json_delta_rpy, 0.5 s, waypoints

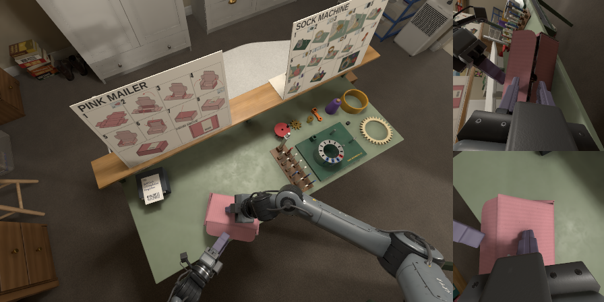R 307 -12 119, 6 50 -86, 100 1 7, 0. L 200 8 96, 73 -55 -40, -44 7 -90, 36. Base. Head 0 68. Camera 217 0 943, 37 0 -93, 0 -100 0

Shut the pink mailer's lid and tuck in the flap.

{"right": {"position": {"x": 34.9, "y": 7.8, "z": -10.4}, "rotation": {"roll": -0.1, "pitch": 0.1, "yaw": -11.3}}, "left": {"position": {"x": 5.6, "y": -1.3, "z": 1.2}, "rotation": {"roll": -0.4, "pitch": -1.3, "yaw": -0.7}}, "base": {"forward": 0.0, "left": -0.1, "turn_left": 0.0}, "head": {"pan": 0.1, "tilt": 0.0}}
